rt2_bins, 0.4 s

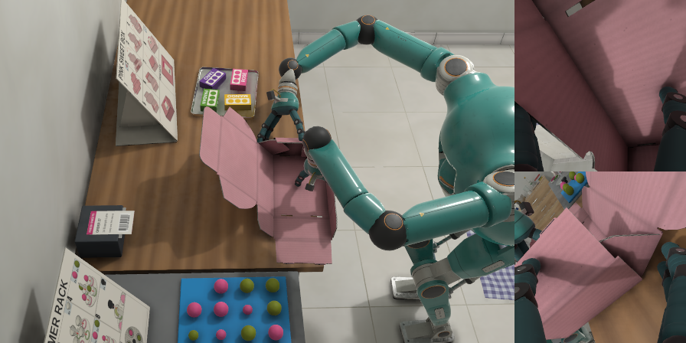R 625 -109 875, 16 89 -44, 74 -40 -54, 126, tips 0 -77 145, 12 75 147, -12 74 147. L 513 51 824, -18 -10 -98, 85 -51 -10, 126, tips 0 76 145, 12 -75 146, -12 -74 147. Base. Camera 780 1123 2094, -5 -67 -74, -100 4 3

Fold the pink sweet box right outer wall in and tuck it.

0 121 140 128 157 113 157 0 128 130 129 128 128 128 128 128 128 128 128 128 128 128 128 18 128 127 128 128 128 128 128 128 128 128 128 128
